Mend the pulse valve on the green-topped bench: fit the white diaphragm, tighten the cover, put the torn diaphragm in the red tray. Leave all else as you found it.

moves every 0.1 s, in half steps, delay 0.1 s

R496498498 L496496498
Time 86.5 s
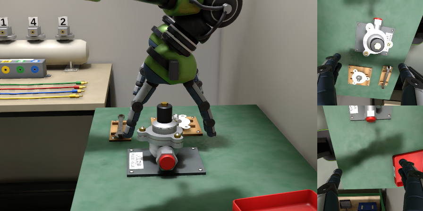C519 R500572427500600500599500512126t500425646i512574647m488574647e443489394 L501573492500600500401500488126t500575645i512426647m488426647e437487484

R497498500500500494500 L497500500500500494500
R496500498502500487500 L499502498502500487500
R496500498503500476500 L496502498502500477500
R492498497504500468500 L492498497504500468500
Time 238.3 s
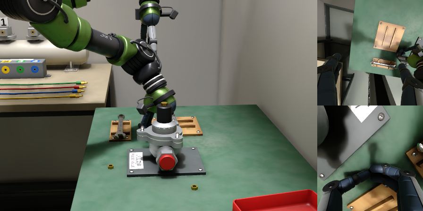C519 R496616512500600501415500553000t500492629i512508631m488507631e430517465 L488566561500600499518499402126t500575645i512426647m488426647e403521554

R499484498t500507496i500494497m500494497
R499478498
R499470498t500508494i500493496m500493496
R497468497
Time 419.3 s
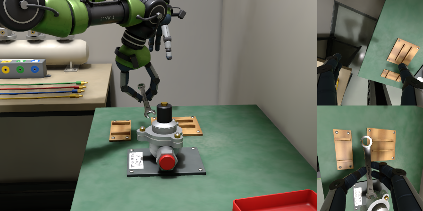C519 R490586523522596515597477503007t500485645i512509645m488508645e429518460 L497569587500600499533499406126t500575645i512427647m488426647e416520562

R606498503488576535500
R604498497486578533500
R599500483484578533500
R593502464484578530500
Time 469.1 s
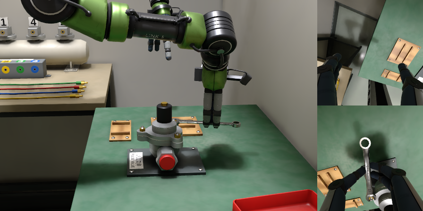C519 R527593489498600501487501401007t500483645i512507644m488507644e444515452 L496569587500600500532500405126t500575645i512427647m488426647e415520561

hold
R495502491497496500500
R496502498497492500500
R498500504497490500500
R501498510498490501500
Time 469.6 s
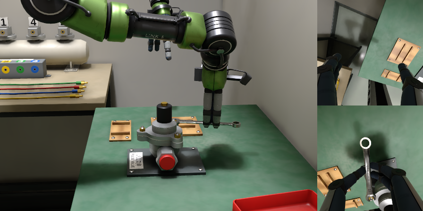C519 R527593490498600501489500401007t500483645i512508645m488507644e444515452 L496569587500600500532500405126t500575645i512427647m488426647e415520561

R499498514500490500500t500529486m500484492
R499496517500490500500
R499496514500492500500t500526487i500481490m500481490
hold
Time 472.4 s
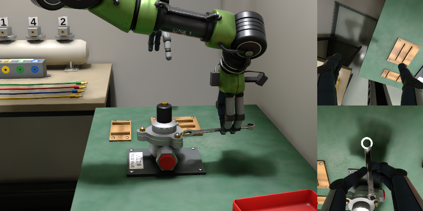C519 R535592480498600499522500402007t500486644i512510645m488510645e458509451 L496569587500600500532500405126t500575645i512427647m488426647e415520561

hold
hold
R498498501
hold
hold
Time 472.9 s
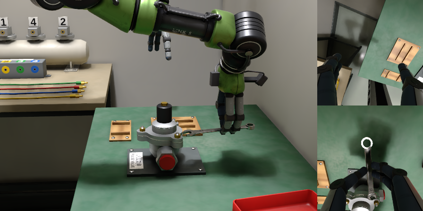C519 R535592480498600499522500402007t500486644i512510645m488510645e458509451 L496569587500600500532500405126t500575645i512427647m488426647e415520561

hold
R496498498500498500500
R493498501500494500500
R489498502501490502500
R485498505500488503500
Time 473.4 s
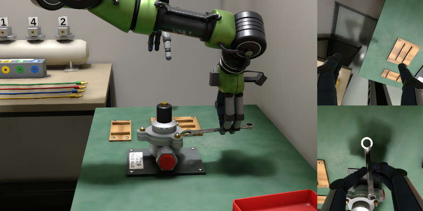C519 R534592480498600499525500403007t500486644i512510645m488510645e458509451 L496568587500600500532500405126t500575645i512427647m488426647e415520561

R484498503500488503500
R485498505500488503500
R484498503500488503500
R487498501
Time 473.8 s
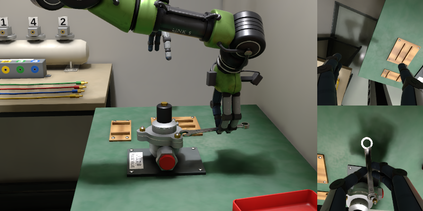C519 R532592481496600499532500405007t500486644i512510645m488510645e458508452 L496568587500600500532500405126t500575645i512427647m488426647e415520561

R487498498498494501500t500523490i500479489m500477487
R490498495
R490498495
R492498497
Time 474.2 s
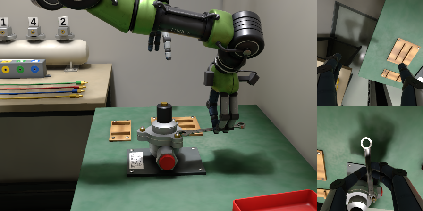C519 R530592480496600498534500406007t500485645i512509645m488509645e458509452 L496568587500600500532500405126t500575645i512427647m488426647e415520561

R492498497
R492498497
R492498497
R490500495
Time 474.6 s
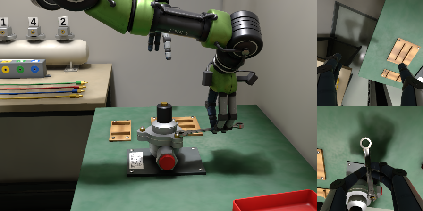C519 R529592480496600498534500406007t500485645i512509645m488509645e456510452 L496568587500600500532500405126t500575645i512427647m488426647e415520561

R490498495
R490498495
R488498495
R486500493
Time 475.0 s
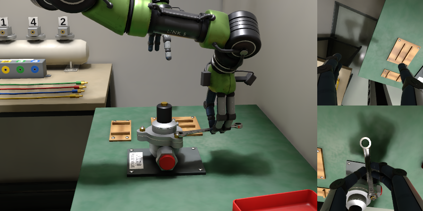C519 R529592480496600498534500406007t500485645i512509645m488509645e455510451 L496569587500600500532500405126t500575645i512427647m488426647e415520561

R485500492i500482490m500479488
R489500494
hold
hold
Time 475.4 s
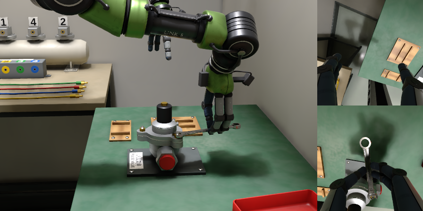C519 R527592479496600498534500406007t500485645i512509644m488509645e454511451 L496568587500600500532500405126t500575645i512427647m488426647e415520561

hold
R495500497
R496500495
R496500493500504500500
R498500491500506500500
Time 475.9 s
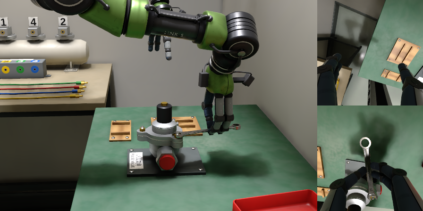C519 R528593479496600498534500406007t500485645i512509644m488509645e454511451 L496569587500600500532500405126t500575645i512427647m488426647e415520561

R498500489500508500500
R499500487500508500500
R500500484500510500500
R500500482500510500500
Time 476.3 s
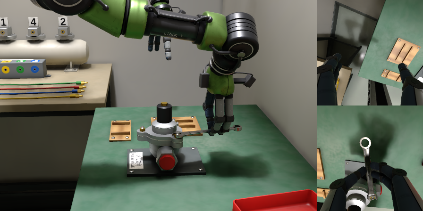C519 R528593478496600499530500405007t500484646i512508644m488508644e453511450 L496569587500600500532500405126t500575645i512427647m488426647e415520561

R500500479500512500500
R500498479500514500500
R499498480500516500500
R497498479500516500500 L497498497
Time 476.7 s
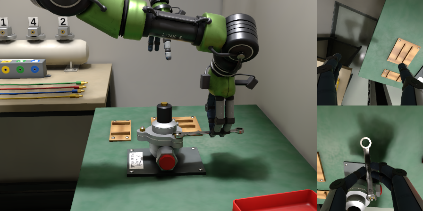C519 R528593476496600500523501403007t500484646i512508644m488508644e452512449 L496569587500600500532500405126t500575645i512427647m488426647e415520561

R497500479498516501500
R497500479498516501500
R496500480497516500500
R496498480499516498500
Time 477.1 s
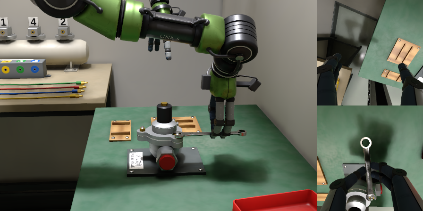C519 R529593473495600500514501401007t500484646i512508644m488508644e451513448 L496569587500600500532500405126t500575645i512427647m488426647e415520561

R494498478499516498500
R496498477500516500500t500526487i500483491m500481489
R494500478498516501500
R494500478498516501500
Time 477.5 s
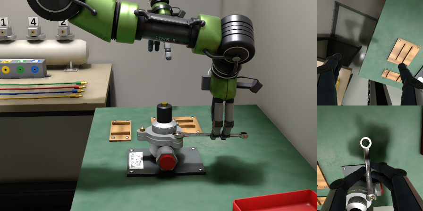C519 R529593471496600500505501400007t500484646i512508644m488507644e449514447 L496569587500600500532500405126t500575645i512427647m488426647e415520561

R494500478498516501500
R497498481500516500500t500516491i500494498m500494499
R497500484500516500500t500513493i500496499m500496500
R496500490499514498500t500494503i500509505m500510506
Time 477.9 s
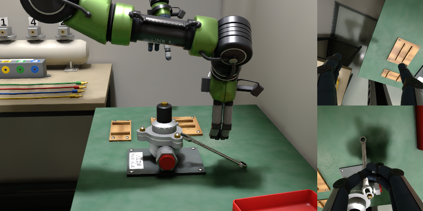C519 R528593467495600500495500400000t500496641i512501641m488500640e447515446 L496568586500600500532500405126t500575645i512427647m488426647e415520561

Rt500502500i500502503m500503503
R497498497t500493504i500508505m500508505
Rt500501500i500501501m500501501
Rt500495502i500504502m500505502
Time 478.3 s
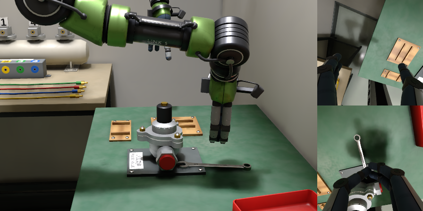C519 R528593467495600500491500400000t500493644i512506645m488506645e445515446 L496569587500600500532500405126t500575645i512427647m488426647e415520561

R500506503500498500500t500491501i500509501m500509501
R509526516500494500500t500486501i500514501m500515501
R515546529502488499500t500488501
R522560537502484499500
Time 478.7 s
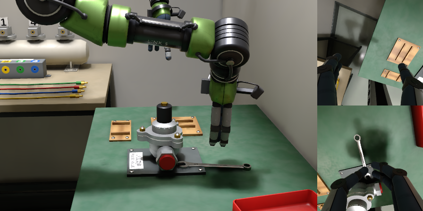C519 R529596468495600500493500400016t500483645i512516646m488516646e449514447 L496568587500600500532500405126t500575645i512427647m488426647e415520561

R520558535502484499500
R514538525
hold
R497504503
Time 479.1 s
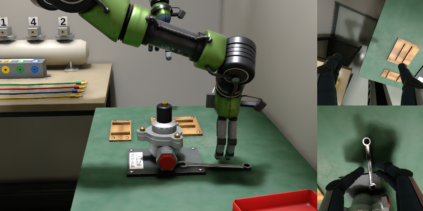C519 R532605474496600500500500400026t500478645i512520646m488521646e458509449 L497569587500600500532500405126t500575645i512427647m488426647e415520561

hold
hold
hold
hold
